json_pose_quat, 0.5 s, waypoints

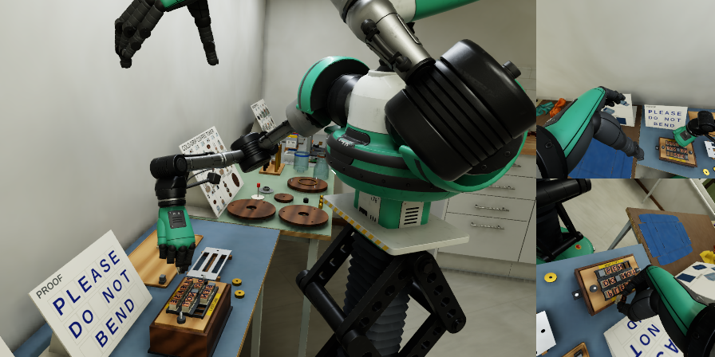R 412 -130 139, 4 -24 -97, -10 97 -24, 3, tips 15 34 124, 16 59 125, 7 45 63, -10 43 56, -22 41 51. L 453 83 596, 0 -35 -94, -100 0 0, 96, tips 15 12 123, 21 -106 124, 4 -106 125, -13 -107 122, -28 -104 102. Base. Camera 524 677 611, -34 -89 -31, -94 34 6
{"right": {"position": [0.412, -0.130, 0.139], "rotation": [0.013, -0.050, 0.991, -0.122], "gripper": 0.003, "thumb": [0.015, 0.034, 0.124], "index": [0.016, 0.059, 0.125], "middle": [0.007, 0.045, 0.063], "ring": [-0.010, 0.043, 0.056], "little": [-0.022, 0.041, 0.051]}, "left": {"position": [0.453, 0.083, 0.596], "rotation": [0.126, 0.695, -0.697, 0.124], "gripper": 0.096, "thumb": [0.015, 0.012, 0.123], "index": [0.021, -0.106, 0.124], "middle": [0.004, -0.106, 0.125], "ring": [-0.013, -0.107, 0.122], "little": [-0.028, -0.104, 0.102]}, "base": [0.000, 0.000, 0.000]}

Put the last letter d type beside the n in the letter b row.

{"right": {"position": [0.388, -0.055, 0.139], "rotation": [-0.047, -0.405, 0.899, -0.162], "gripper": 0.000, "thumb": [0.016, 0.046, 0.120], "index": [0.018, 0.048, 0.121], "ring": [-0.010, 0.044, 0.055], "little": [-0.021, 0.041, 0.051]}, "left": {"position": [0.453, 0.084, 0.596]}}
